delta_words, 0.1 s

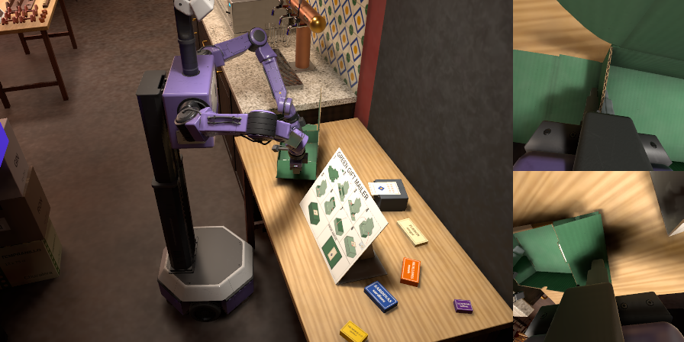R 138 1193 1489, 4 95 31, -12 31 -94, 0. L 199 1259 1813, 45 89 -6, -13 0 -99, 7. Base. Camera 1279, -2 62 78, 100 3 0

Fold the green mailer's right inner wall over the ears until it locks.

R right 2 up 2 away 6 tipaway 2 open 1 L down 8 tipaway 0 close 7 B500500500
